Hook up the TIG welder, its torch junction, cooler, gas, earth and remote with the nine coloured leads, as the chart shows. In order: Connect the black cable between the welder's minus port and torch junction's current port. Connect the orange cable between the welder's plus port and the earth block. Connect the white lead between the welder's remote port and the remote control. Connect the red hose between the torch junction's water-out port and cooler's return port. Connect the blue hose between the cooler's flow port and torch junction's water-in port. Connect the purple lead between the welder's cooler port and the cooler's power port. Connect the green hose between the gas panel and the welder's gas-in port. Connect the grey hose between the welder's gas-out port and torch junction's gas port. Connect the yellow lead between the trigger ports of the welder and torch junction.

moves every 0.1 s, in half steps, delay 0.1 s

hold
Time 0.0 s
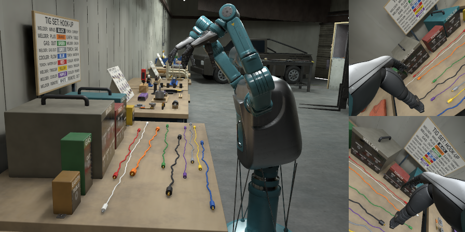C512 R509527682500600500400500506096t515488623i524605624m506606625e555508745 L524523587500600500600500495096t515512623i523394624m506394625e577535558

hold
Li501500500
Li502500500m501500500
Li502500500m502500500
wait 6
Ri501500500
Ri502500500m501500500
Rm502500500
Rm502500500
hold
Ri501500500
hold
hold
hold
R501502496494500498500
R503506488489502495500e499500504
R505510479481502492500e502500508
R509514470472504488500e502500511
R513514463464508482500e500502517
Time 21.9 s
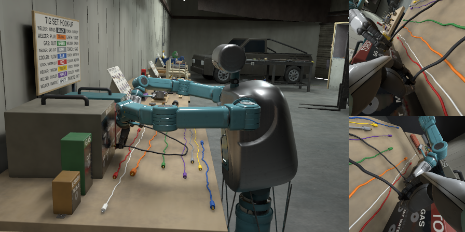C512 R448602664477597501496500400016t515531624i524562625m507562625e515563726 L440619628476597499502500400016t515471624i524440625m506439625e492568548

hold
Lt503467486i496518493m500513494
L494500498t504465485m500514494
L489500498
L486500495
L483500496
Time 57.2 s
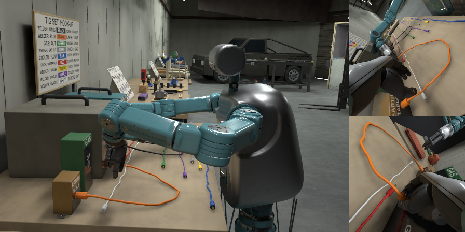C512 R438619567476597499502500400017t517529624i523561626m506561626e491579646 L457599497488599499503499400036t515479625i524428626m507428625e526563452

R538450502t500500499i500502499m500502499 L509480511500468500500
R555440504t500497500i500505500m500506500 L508480513500464500500
R576440506t499493500i500510500m500510500 L510482514500464500500
R586442508t499494500 L511480512500464500500
R586452527499508497500t499497500e511472558 L511480512500464500500
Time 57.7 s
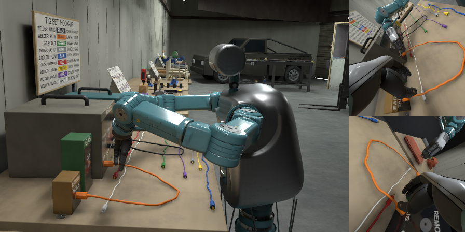C512 R450607567476597499502500400028t517525624i523567626m506567625e491574653 L459595500488599496533500405036t515479625i524428626m507428625e532563450

R573462553499518497500 L508480513499462502500
R549476580498528496500i501500500 L507478515499464502500e511486495
R525486597496534495500t499500500 L508478513500464500500
R510490606496538495500 L508480513500462500500
R507492607496538495500 L508482513500462500500
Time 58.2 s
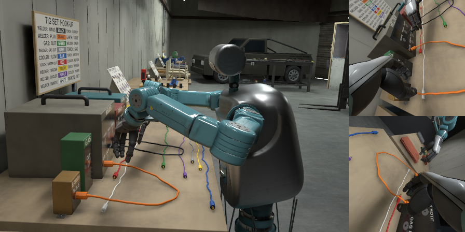C512 R466598583477597501484498401036t516522624i524572626m506572625e497569673 L461589503490599491562500422036t515479625i524428626m507428625e536561448

R507492607496538495500 L510480514500464500500
R507492607498538496500 L511478512500464500500
R505490605498538496500 L509480511500464500500
R505490605498538496500e571486566 L508482513500464500500
R507492607498538496500 L506482512500466500500
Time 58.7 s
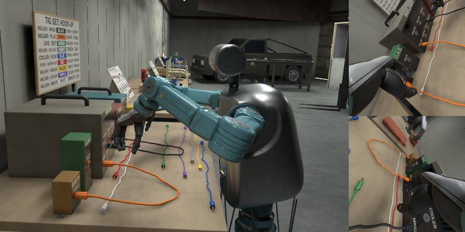C512 R468595612481598505451495413036t515522624i524572626m506572625e513569695 L464584506493599488585500447036t515479625i524428626m507428625e535558449

R507492607498538496500 L508482510500470500500
R505492605498538496500 L504488508500480500500
R505490605497540498500 L502494504500488500500
R507490607497540498500 L502498501500494500500
R507492607498538496500 L502498501
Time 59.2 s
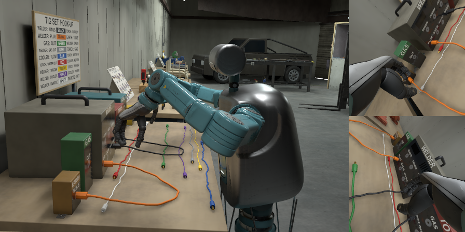C512 R469593640486599508423494436036t515522624i524572626m506572625e534567709 L465580509496599487595500468036t515479625i524428626m507428625e531556451

R505492605498538496500
R505492605498538496500
R506490608497538498500
R506490608497538498500
R507492607497538498500
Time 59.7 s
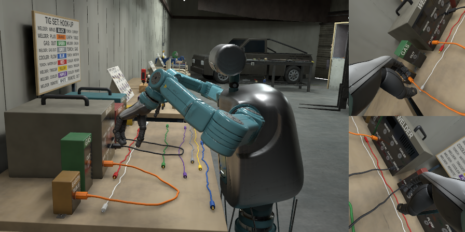C512 R471590669492599508406495467036t515522624i524572626m506572625e553565715 L466580509496599487595500468036t515479625i524428626m507428625e531556451

R506492604498538496500
R505492598498536496500
R505492588497532498500
R504494566498524499500
R502496540501514498500
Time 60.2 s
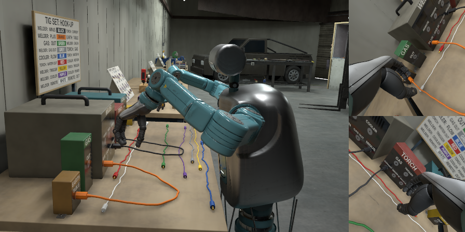C512 R473588695497600506400497500036t515522624i524572626m506572625e563564716 L466580509496599487595500468036t515479625i524428626m507428625e531556451

R499498519501506498500
R499500504500502500500
R500500500
hold
hold
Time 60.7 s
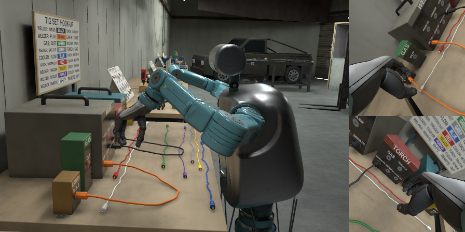C512 R473588701498600506400498507036t515522624i524572626m506572625e564564716 L466580509496599487595500468036t515479625i524428626m507428625e531556451

B499497500
B499490500
B500481500
B500471501
B500461501
B500453501
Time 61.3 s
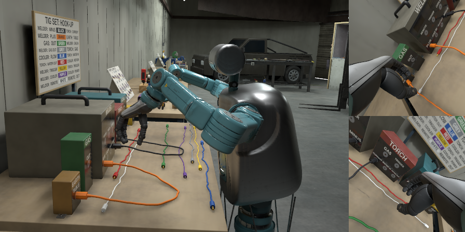C512 R474588708498600506400498507036t515522624i524572626m506572625e565564724 L466580516496599487595500468036t515479625i524428626m507428625e532556459

B500446501
B500441501
B500438501
B500436501
B500435502
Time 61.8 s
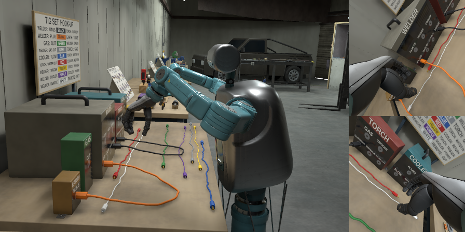C512 R475588739498600506400498506036t515522624i524572626m506572625e565564754 L468580547496599487595500469036t515479625i524428626m507428625e533556489

B500436502
B500439501
B500443501
B500448501
B500455501
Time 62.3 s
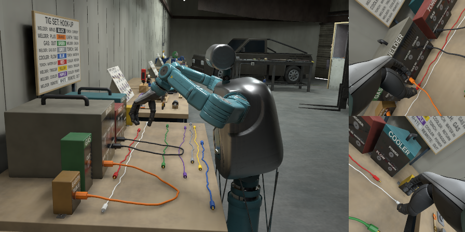C512 R475588774498600506400498506036t515522624i524572626m506572625e566564789 L470580581496599487595500469036t515479625i524428626m507428625e535556524

B500464501
B500473500
B500482500
B500492500
hold
